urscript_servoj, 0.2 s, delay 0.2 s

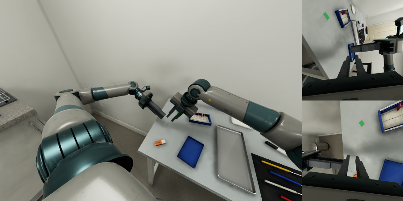R joints 84 -8 -85 87 -94 73 -95, 485 288 96, -6 37 -93, 14 -92 -38, 24. L joints -8 75 0 112 138 -62 10, 449 328 106, 14 -91 -38, 6 -38 92, 20. Torso joints 683. Base. Camera 113 66 568, 53 56 -63, 73 -68 0
servoj([1.4730, -0.1377, -1.4827, 1.5165, -1.6464, 1.2772, -1.6517]) # right
rq_move(206) # right
servoj([-0.1462, 1.3095, -0.0044, 1.9535, 2.4172, -1.0754, 0.1677]) # left
rq_move(216) # left
set_torso([0.683])
set_base([0.000, 0.000, 0.0000])

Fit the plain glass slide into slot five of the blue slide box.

rq_move(212) # right
servoj([-0.0892, 1.2788, -0.0785, 1.9963, 2.3604, -1.0203, 0.2144]) # left
set_base([0.000, 0.000, 0.0003])
